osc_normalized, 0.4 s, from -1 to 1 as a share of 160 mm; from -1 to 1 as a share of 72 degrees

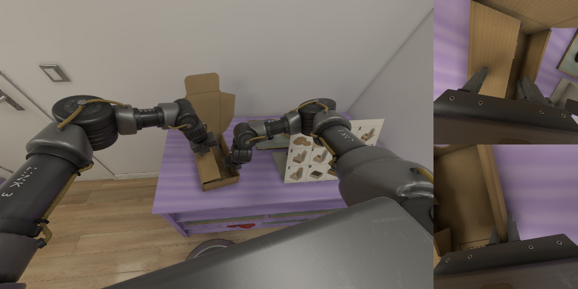R 496 -198 28, 34 0 -94, 1 -100 0, 9. L 551 -96 114, 18 -28 -94, -3 -96 28, 76. Base. Head -15 50. Camera 120 -18 678, 62 -17 -76, -26 -97 0

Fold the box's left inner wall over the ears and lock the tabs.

[0.000, 0.000, 0.000, 0.000, 0.000, 0.000, 1.00, 0.008, 0.165, -0.066, 0.024, 0.001, 0.004, 0.40, 0.000, 0.000, -0.001, 0.000, 0.000]
